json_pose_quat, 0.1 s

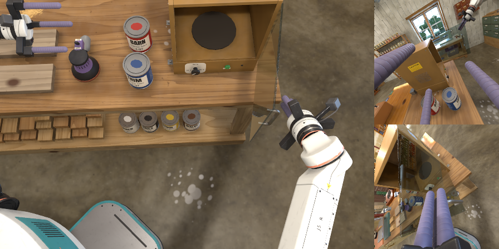R 826 -207 1268, 52 60 -60, 72 -69 -6, 9. L 554 395 1330, 72 -69 -7, -69 -69 -21, 116. Camera 380 -232 2102, 24 21 -95, 67 -74 0
{"right": {"position": [0.826, -0.207, 1.268], "rotation": [0.200, -0.827, -0.342, -0.400], "gripper": 0.009}, "left": {"position": [0.554, 0.395, 1.330], "rotation": [0.186, 0.646, -0.344, 0.656], "gripper": 0.116}}

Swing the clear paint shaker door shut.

{"right": {"position": [0.824, -0.209, 1.269], "gripper": 0.000}, "left": {"rotation": [0.185, 0.645, -0.344, 0.656]}}
